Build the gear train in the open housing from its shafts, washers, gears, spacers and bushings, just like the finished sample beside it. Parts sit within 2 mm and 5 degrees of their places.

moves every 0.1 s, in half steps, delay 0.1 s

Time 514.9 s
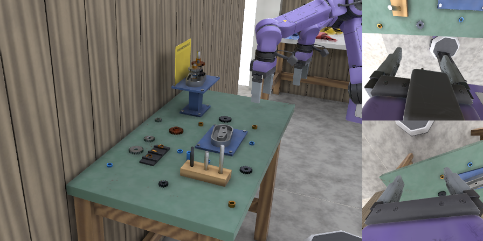C525 R631648672500600500448500414094e683591739 L572632581500600500552500585094e648559613

hold
L501502502
L504506505499504496500
L507518512498510488500e488500492
L511530520498520478500e479500484
L517542527499528470500e469500474
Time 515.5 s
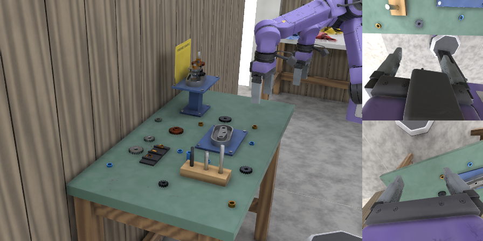C525 R631648672500600500448500414094e683591739 L573634582503600499554499584094e647559613

L523552535497536461500e459502469
L528556541497546456500e451502462
L532556546496554451500e443506456
L533552550497564448500e437510448
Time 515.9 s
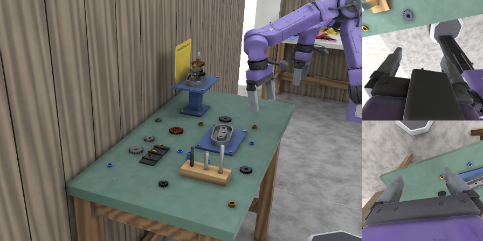C525 R631648672500600500448500414094e683591739 L577642587524597495569486571094e641559609

L527546553498570450500e432516442
L520536553501578453500e430520436
L509526555503582459500e428526430
L496514555506584467500e428534424
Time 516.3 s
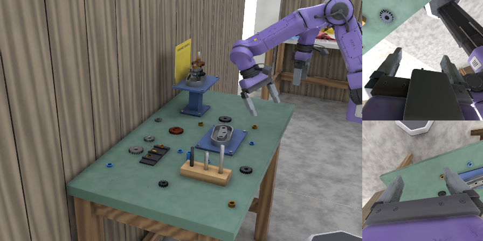C525 R631648672500600500448500414094e683591739 L581649596546587479585465539094e631561600

L480504555511584476500e428542417
L469496554517582483500e430550410
L458492550524576491500e431560402
L453490543530568499500e435572395
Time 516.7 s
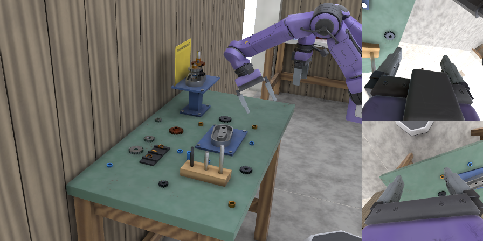C525 R631648672500600500448500414094e683591739 L578650605544582462587451494094e619567587

L450490530537558504500e443584389
L449488516540548508500e453592386
L446486500542536510500e466596388
L442482483541526516500e477598392
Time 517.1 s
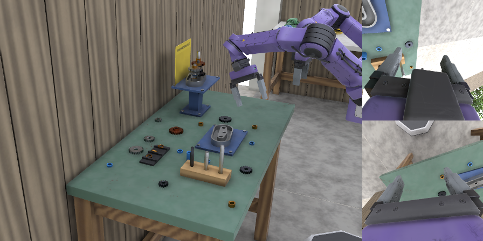C525 R631648672500600500448500414094e683591739 L570649610530589467579457457094e609580569

L438478462536516519500e490596399
L437474445533506522500e503592405
L440472430529500523500e513586415
L446474420525494524500e519576425
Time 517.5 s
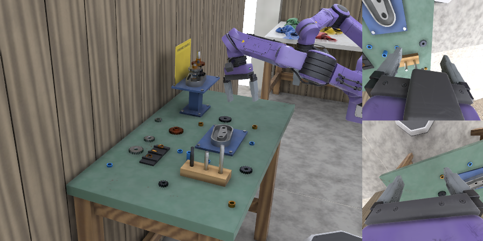C525 R631648672500600500448500414094e683591739 L560645604518597484578476443094e606595553

L452476415519490523500e524570434
L460480416515488521500e524560444
L469484424511488517500e525550454
L478488435509490514500e521538465
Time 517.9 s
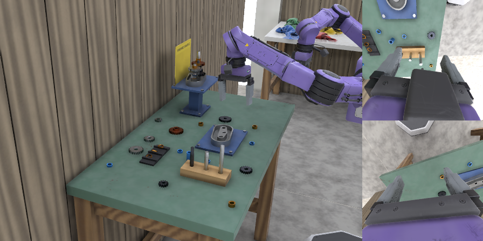C525 R631648672500600500448500414094e683591739 L552641590506600497583493445094e610607541

L484492451505492509500
L490494469502494506500
hold
L499498496
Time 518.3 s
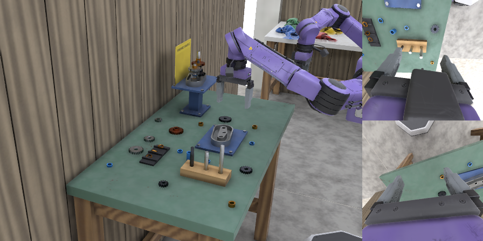C525 R631648672500600500448500414094e683591739 L549640582500600500586500449094e613613536

hold
hold
L487514497500500500460
L471530493500500500460
L450552489500500500460
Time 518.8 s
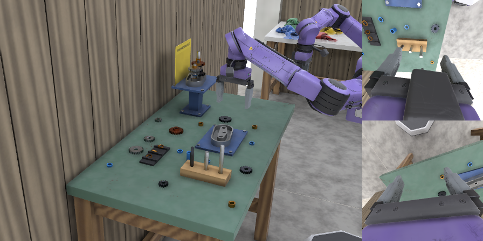C525 R631648672500600500448500414094e683591739 L549640582500600500586500449086e613613536

L435566486500500500470
L424576482
L415584481
L412588481500502503500
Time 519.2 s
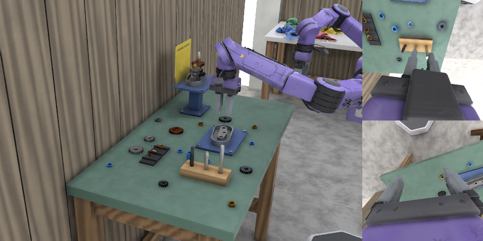C525 R631648672500600500448500414094e683591739 L540649580501600500586499449026e610613539

L411590479
L415586481
L421580482
L432568486
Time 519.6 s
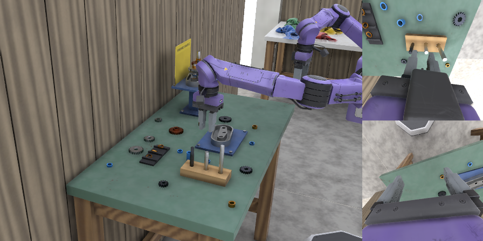C525 R631648672500600500448500414094e683591739 L526664577501600500586499448026e604613547

L446554487
L465534492
hold
hold
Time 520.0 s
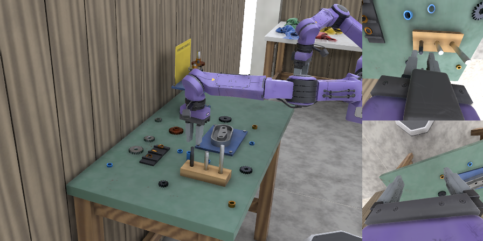C525 R631648672500600500448500414094e683591739 L516674574501600500586499448026e598616557

hold
hold
hold
L500508500
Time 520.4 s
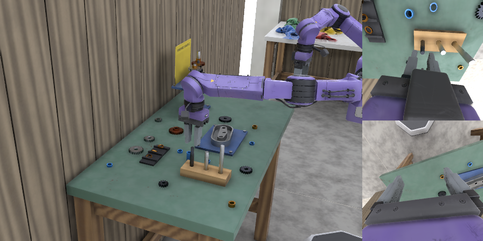C525 R631648672500600500448500414094e683591739 L515674574500600500586500448026e597616558

L500518500
L500530500e497518500
L500538500
L500540500
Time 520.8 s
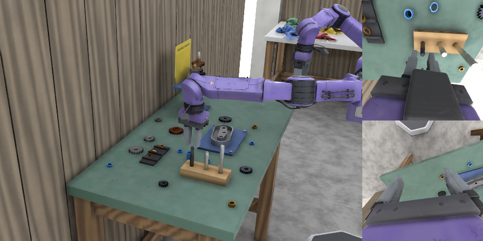C525 R631648672500600500448500414094e683591739 L515677574500600500586500448026e597617558

L500536500
hold
L500510500
hold
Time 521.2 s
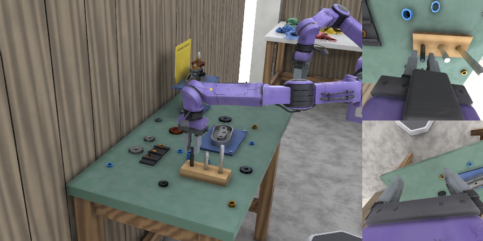C525 R631648672500600500448500414094e683591739 L515683574500600500586500448026e597620558

hold
L500500500500500500483
hold
hold
hold
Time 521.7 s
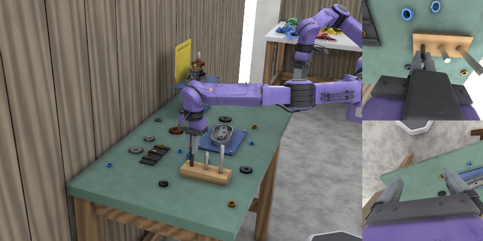C525 R631648672500600500448500414094e683591739 L515683574500600500586500448011e597620558

hold
L501500502500500500497
L501500502500500500504
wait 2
L500484500
L500466500
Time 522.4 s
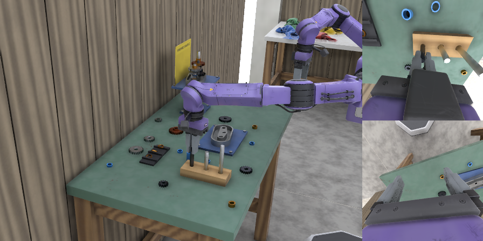C525 R631648672500600500448500414094e683591739 L515683574500600500586500448011e597620558

L500438500
L503420500
L501414502
L504420505
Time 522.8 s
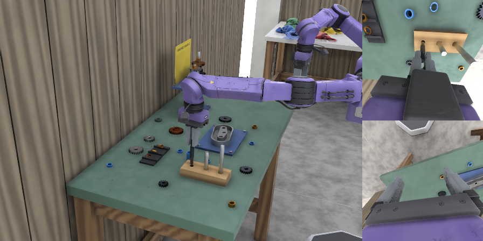C525 R631648672500600500448500414094e683591739 L515673574500600500586500448011e597617558

L513436526500496500500
L527448553500490500500
L545468584500484500500e512486480
L561484607500478500500
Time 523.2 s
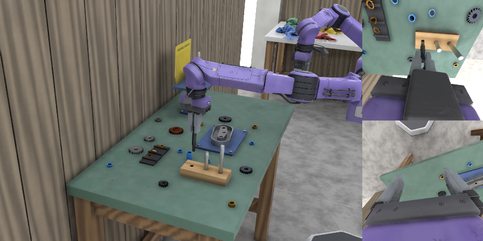C525 R631648672500600500448500414094e683591739 L517663579500600500587500451011e598612557

L568502622502474499500
L571512628502470499500
L571522628502466499500
L571526628502466499500e491490520
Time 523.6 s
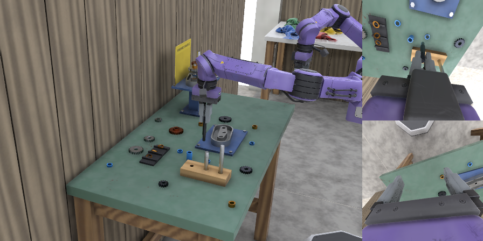C525 R631648672500600500448500414094e683591738 L528663598499600500593501464011e600610555

L571528628500466500500e487492529
L571528628502466499500e485490538
L571526628502468499500e482488548
L568524625502472499500e483486555
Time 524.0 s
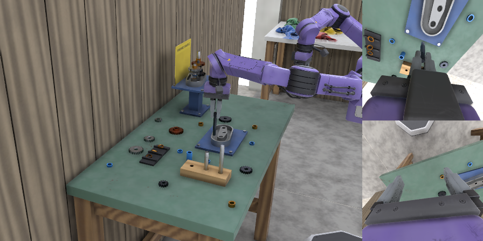C525 R631648672500600500448500414094e683590739 L539668619499600500599501483011e599609558

L559518607500478500500e484486554
L547514583500484500500e488488546
L531508554500488500500e493494529
L519504533e495496519
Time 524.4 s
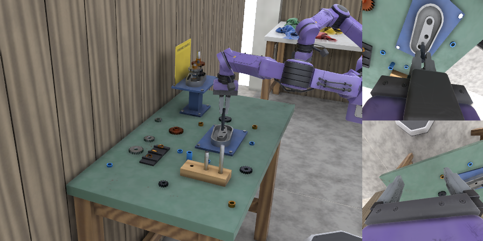C525 R631648672500600500448500414094e683591738 L548671636500600499600500496011e596606567

L511500517
hold
hold
hold
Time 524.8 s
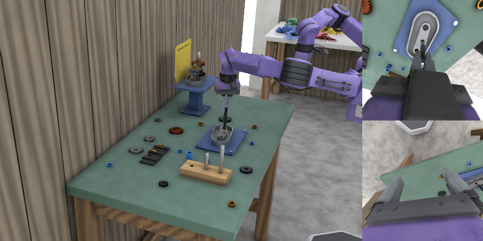C525 R631648672500600500448500414094e683590739 L550671639500600500600500498011e595606569

hold
L500506500
L497516500
L497524500
L498526501
L500530500
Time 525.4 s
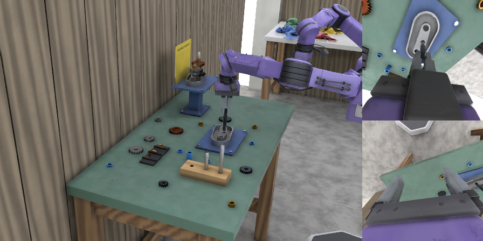C525 R631648672500600500448500414094e683591739 L550673639500600500600500498011e595606570

L503534500
L502532499
L502526499
L500516500
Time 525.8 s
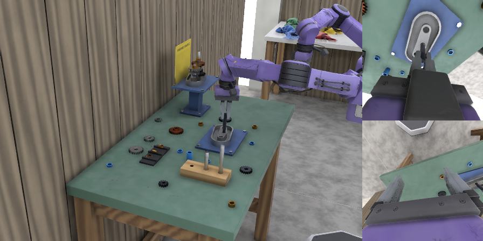C525 R631648672500600500448500414094e683590739 L550679639500600500600500498011e595608570

hold
hold
hold
L500500500500498500510
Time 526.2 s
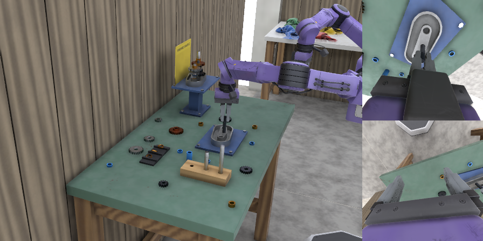C525 R631648672500600500448500414094e683590739 L550681639500600500600500498011e594609570

hold
hold
hold
hold
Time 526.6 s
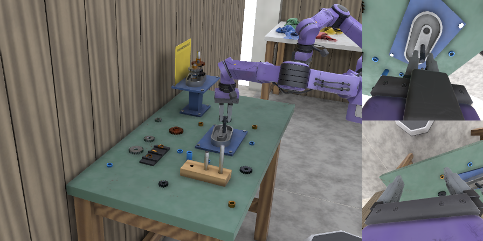C525 R631648672500600500448500414094e683590739 L550681639500600500600500499021e594609570

hold
hold
hold
hold
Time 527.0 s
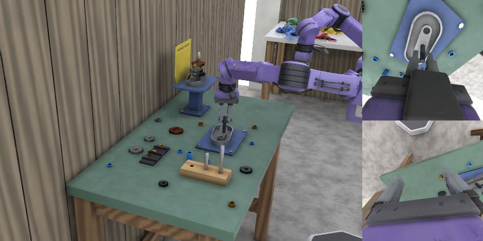C525 R631648672500600500448500414094e683590739 L550681639500600500600500499021e594609570

hold
hold
R498498501500508500500 L500484500
R495498504500518500500 L502468499500502500500
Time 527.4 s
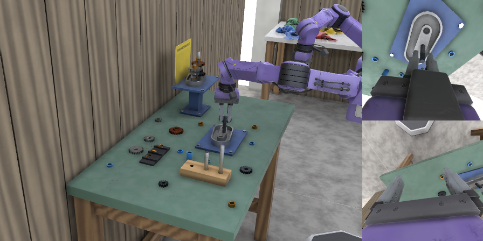C525 R631648672500600500448500414094e683590739 L550681639500600500600500499021e594609570

R491494508500530500500 L504448492500510500500
R488494510500536500500 L506438479500520500500e511488473
R485490510500542500500 L508432468500530500500
R483490511500546500500 L510430458502538499500
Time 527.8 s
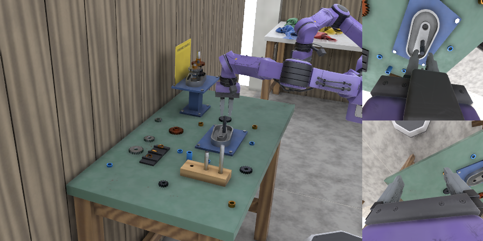C525 R629648674500600500435500424094e683590738 L550673638500600500600500492021e595606569

R482486510500548500500 L510432456500544500500
R483486511500550500500 L512434454500544500500
R483482511501550502500 L511444460500540500500
R484482513501550502500 L511454466499534498500
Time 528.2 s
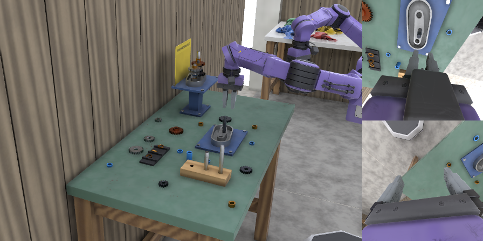C525 R626645675500600500417500444094e682590738 L552662630499600500595501469021e598605561

R483482511500550500500 L505470478499522498500
R483482511500550500500
R483484511500548500500 L500496497
R484484513500548500500
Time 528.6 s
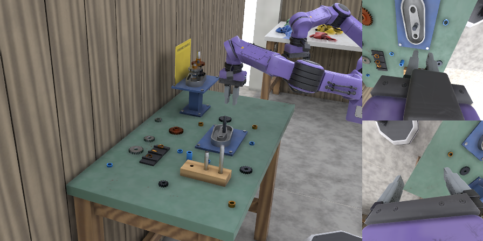C525 R624642677500600500405500470094e682589737 L553657627500600500590500457021e600604557

R484486513500546500500 L501500502500500500500
R485488510500544500500
R488490507500538500500
R489492506500530500500
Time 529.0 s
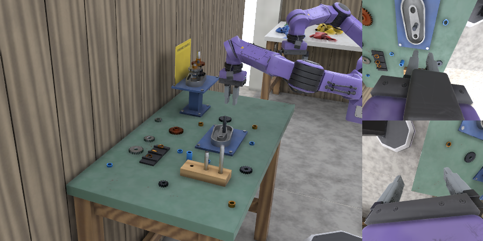C525 R621640679500600500400500496094e682589737 L553657627500600500590500457021e600604557

R494496505500520500500
hold
hold
hold
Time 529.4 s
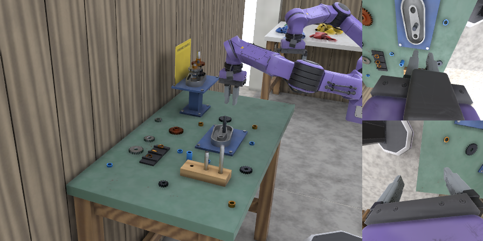C525 R620639680500600500400500508094e682588736 L553657627500600500590500457021e600604557

hold
B500500505
B500500514
B500500527
R500498497 L501500494 B500500538
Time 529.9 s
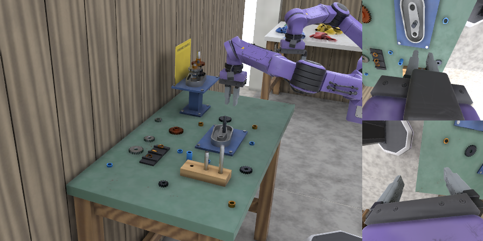C525 R619640678500600500400500505094e681588736 L553657624500600500591500459021e601604556

B500500548
R499498496 B500500557
L500500497 B500500566
R500500497 B500500573
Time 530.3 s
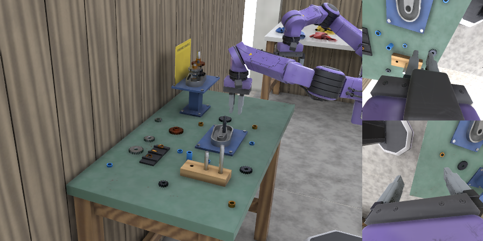C525 R613639664500600500400500491094e668588731 L556657601500600500596500472021e612604543

L500500497 B500500578
B500500582
B500500585
B500500587
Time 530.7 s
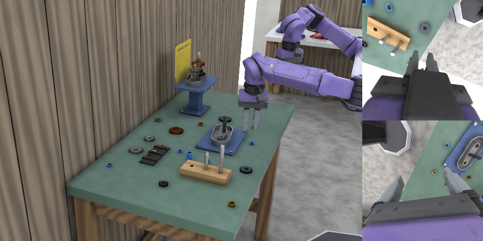C525 R608639642500600500405500470094e647588720 L566657568500600500600500494021e633604524

L503498500 B500500587
B500500585
B500500582
B500500577
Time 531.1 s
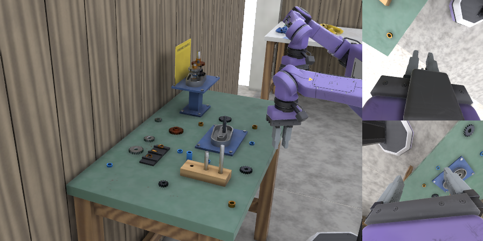C525 R609639617500600500415500448094e628588702 L585657535500600500598500518021e661604508

B500500571
B500500564
B500500556
L497500503 B500500546
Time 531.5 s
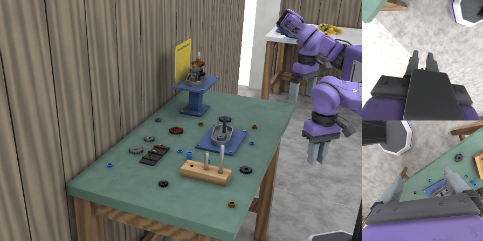C525 R613639598500600500426500432094e615588684 L606657513500600500593500537021e687604500

R500500503 B500500536
B500500525
R498500504 L498500504 B500500514
R498500504 L498498504 B503500504
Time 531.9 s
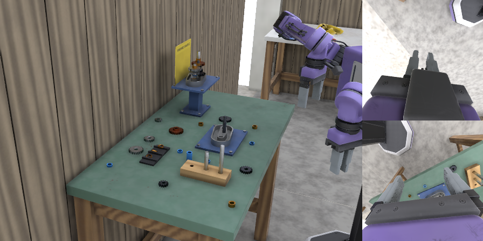C525 R617639589500600500433500426094e610588673 L617657503500600500589500545021e701604499

B510500500
B522500499
B535500500
L492506496 B547500500
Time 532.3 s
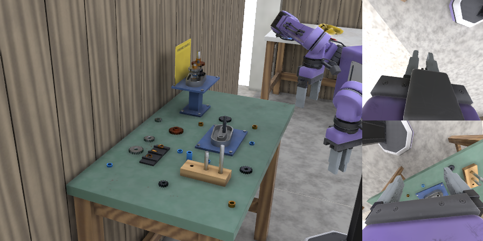C525 R613639588500600500433499426094e606588671 L614656502499600500589501545021e698604497

B556500500
B563500500
B568500500
B571500500
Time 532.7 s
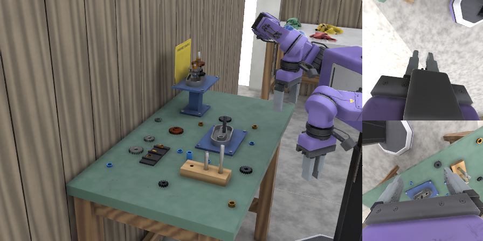C525 R590639579500600500433500426094e586588664 L591657493500600500589500545021e678604490

B571500500
B569500500
B565500500
B559500500
